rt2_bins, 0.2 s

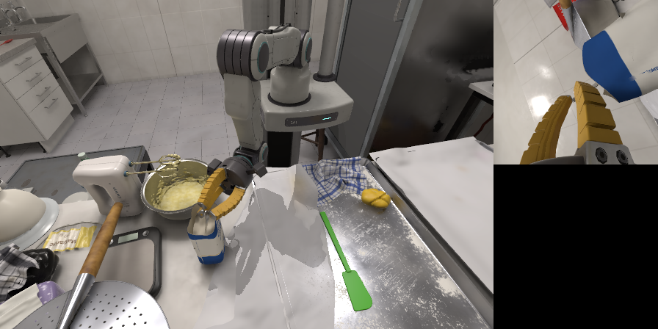R 517 -301 192, 83 -55 7, 22 20 -95, 15. Camera 840 -231 600, -74 6 -67, 13 99 -6

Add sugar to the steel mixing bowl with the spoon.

0 128 128 128 128 128 128 255
